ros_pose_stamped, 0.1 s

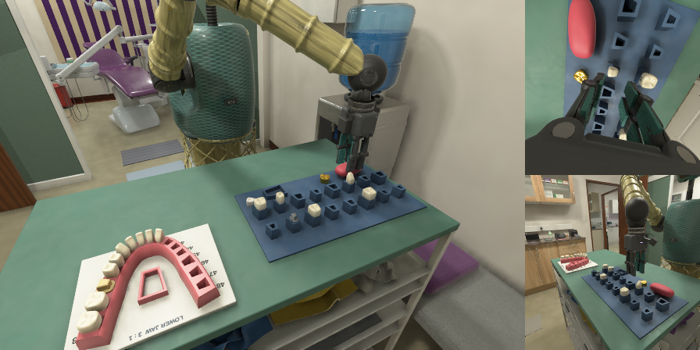R 785 143 121, 0 0 -100, 99 -10 0, 34. Base. Camera 1250 -351 478, -76 36 -54, 44 90 -2
pose: {position: {x: 0.7849, y: 0.1426, z: 0.1205}, orientation: {x: -0.743, y: -0.670, z: 0.002, w: 0.000}}
gripper: {position: 0.0345}
base: {forward: 0.0000, left: 0.0000, turn_left: 0.000}

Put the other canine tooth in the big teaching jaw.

pose: {position: {x: 0.7847, y: 0.1760, z: 0.1093}, orientation: {x: -0.733, y: -0.681, z: -0.002, w: -0.001}}
base: {forward: 0.0001, left: 0.0000, turn_left: 0.000}
